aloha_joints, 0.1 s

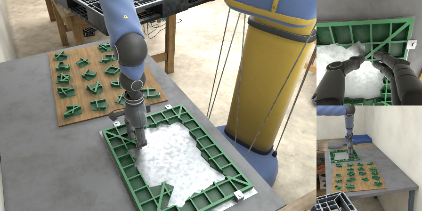R joints 89 20 -119 88 -61 1 -85, 783 -74 30, -2 -1 -100, -46 -89 2, 22, tips 0 -24 177, 15 20 178, -15 21 178. Torso joints 872. Base. Camera 1216 430 754, -55 -52 -65, -68 73 0
[1.560, 0.346, -2.086, 1.532, -1.071, 0.015, -1.477, 0.14, 0.000, -0.024, 0.177, 0.015, 0.020, 0.178, -0.015, 0.021, 0.178, 0.872, 0.000, 0.000, 0.000]

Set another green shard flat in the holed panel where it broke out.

[1.561, 0.347, -2.085, 1.532, -1.072, 0.015, -1.478, 0.17, 0.000, -0.027, 0.177, 0.015, 0.023, 0.178, -0.015, 0.024, 0.178, 0.871, 0.000, 0.000, 0.000]
